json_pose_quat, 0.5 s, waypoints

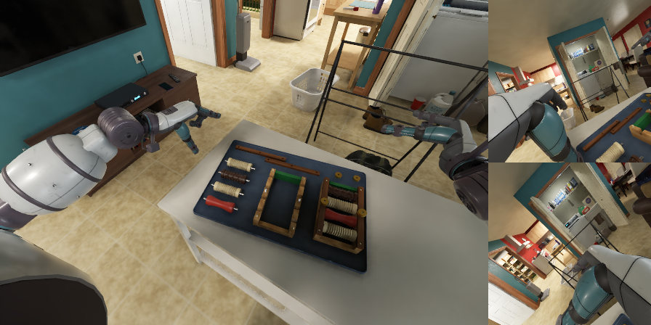R 745 -213 1116, 60 76 -25, 78 -63 -4, 83, tips 21 -14 152, 22 125 154, 8 55 93. L 622 338 1009, 43 -33 -84, -82 24 -52, 83, tips 21 14 152, 22 -125 154, 8 -55 93. Camera 170 28 1472, 61 23 -76, 36 -93 0
{"right": {"position": [0.745, -0.213, 1.116], "rotation": [0.278, -0.719, -0.330, -0.545], "gripper": 0.083, "thumb": [0.021, -0.014, 0.152], "index": [0.022, 0.125, 0.154], "middle": [0.008, 0.055, 0.093]}, "left": {"position": [0.622, 0.338, 1.009], "rotation": [0.085, -0.556, 0.782, -0.270], "gripper": 0.083, "thumb": [0.021, 0.014, 0.152], "index": [0.022, -0.125, 0.154], "middle": [0.008, -0.055, 0.093]}}

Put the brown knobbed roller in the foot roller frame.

{"right": {"index": [0.022, 0.130, 0.153]}, "left": {"position": [0.602, 0.302, 0.992], "rotation": [-0.014, -0.554, 0.782, -0.285], "thumb": [0.021, 0.013, 0.152], "index": [0.022, -0.130, 0.153]}}
